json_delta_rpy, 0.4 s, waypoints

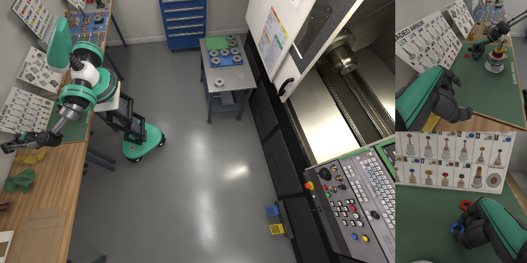R 521 -81 19, 13 50 -86, 97 -26 -1, 7, tips 16 31 124, 16 61 125, 6 44 70, -10 40 62, -21 40 56. L 497 273 202, -41 -28 -87, -57 82 1, 35, tips 15 -13 125, 15 -81 125, 7 -44 74, -10 -41 66, -21 -39 60. Base. Camera -684 943 1361, -4 -43 -90, -99 13 -2

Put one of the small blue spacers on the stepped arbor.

{"right": {"position": {"x": 0.3, "y": 0.0, "z": 7.8}, "rotation": {"roll": 0.0, "pitch": 0.1, "yaw": 0.0}, "grip": 0.00, "thumb": {"thumb_x": 1.0, "thumb_y": 12.1, "thumb_z": -3.9}, "index": {"index_x": 2.0, "index_y": -11.2, "index_z": -3.8}, "middle": {"middle_x": 0.0, "middle_y": 0.1, "middle_z": -4.4}, "ring": {"ring_x": 0.0, "ring_y": 0.0, "ring_z": -3.5}, "little": {"little_x": -0.3, "little_y": 1.1, "little_z": -3.2}}, "left": {"position": {"x": 0.4, "y": 0.0, "z": -0.2}, "thumb": {"thumb_x": 0.0, "thumb_y": -0.2, "thumb_z": 0.0}, "index": {"index_x": -0.1, "index_y": -0.3, "index_z": 0.0}, "middle": {"middle_x": 0.0, "middle_y": 0.0, "middle_z": 0.1}, "ring": {"ring_x": 0.0, "ring_y": -0.1, "ring_z": 0.0}, "little": {"little_x": 0.3, "little_y": 0.1, "little_z": 0.0}}}
